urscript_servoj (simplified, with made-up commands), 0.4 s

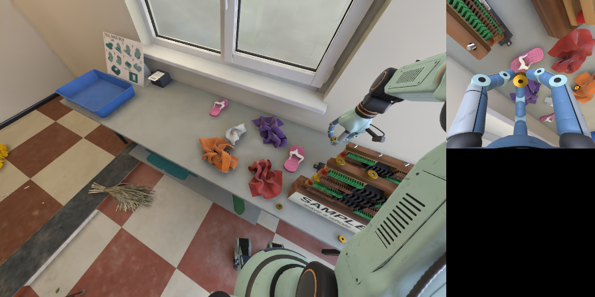R joints 21 24 93 5 55 -115, 479 -182 265, 1 2 -100, -1 100 2, 22, tips 0 -19 146, 16 10 146, -17 9 146. Torso joints 277. Base. Camera 42 220 774, 54 8 -84, 14 -99 0
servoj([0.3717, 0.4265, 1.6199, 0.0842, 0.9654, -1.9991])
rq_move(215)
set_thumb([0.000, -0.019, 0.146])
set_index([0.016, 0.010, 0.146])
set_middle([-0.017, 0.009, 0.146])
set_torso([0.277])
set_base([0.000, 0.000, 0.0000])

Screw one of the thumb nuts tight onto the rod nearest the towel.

servoj([0.5188, 0.4872, 1.4373, 0.0959, 1.1019, -2.4356])
rq_move(242)
set_thumb([0.000, -0.011, 0.143])
set_index([0.007, 0.004, 0.142])
set_middle([-0.007, 0.003, 0.141])
